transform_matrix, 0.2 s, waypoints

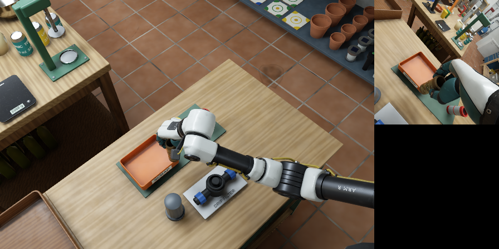R 589 -460 1037, -1 1 -100, 87 -49 -1, 29, tips 15 27 124, 22 70 126, 4 72 125, -13 65 121, -28 67 109. Base. Camera 472 69 2012, 6 -53 -84, -100 -3 -5
matrix: 0.491 0.871 -0.008 0.589 0.871 -0.491 0.008 -0.460 0.003 -0.011 -1.000 1.037; gripper: 0.029; thumb: 0.015 0.027 0.124; index: 0.022 0.070 0.126; middle: 0.004 0.072 0.125; ring: -0.013 0.065 0.121; little: -0.028 0.067 0.109
base: 0.000 0.000 0.000

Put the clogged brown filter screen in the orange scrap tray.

matrix: 0.513 0.858 -0.002 0.629 0.858 -0.513 -0.001 -0.481 -0.001 -0.001 -1.000 1.025; gripper: 0.014; thumb: 0.018 0.054 0.114; index: 0.021 0.051 0.120; middle: 0.004 0.061 0.122
